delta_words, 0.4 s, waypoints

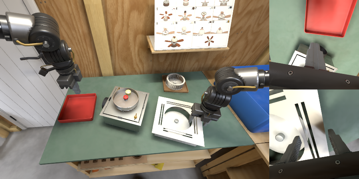R 328 580 310, 0 100 0, 96 0 -28, 62. L -272 430 391, 0 100 0, 1 0 100, 0. Base. Head 0 47. Camera 647, 0 73 68, 100 0 0

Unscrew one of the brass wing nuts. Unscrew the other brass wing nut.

R left 27 up 38 away 1 ccw 2 close 25 L right 41 down 10 away 25 cw 20 open 37 B500500500
